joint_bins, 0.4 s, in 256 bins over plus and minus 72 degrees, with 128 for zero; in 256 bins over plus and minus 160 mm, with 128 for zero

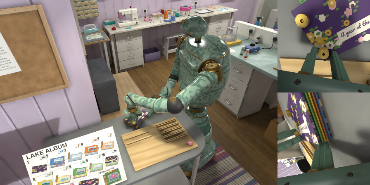R joints 19 0 -61 100 0 -65 -39, 423 134 20, 69 48 -54, -44 -31 -84, 0. L joints 82 34 -91 79 109 -94 168, 543 211 44, -1 0 -100, -100 -7 1, 29. Torso joints 341. Base. Camera 566 1094 936, -7 -81 -59, -99 13 -7

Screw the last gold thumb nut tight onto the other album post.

128 128 128 128 128 128 128 0 128 128 128 127 128 128 129 0 128 128 128 128
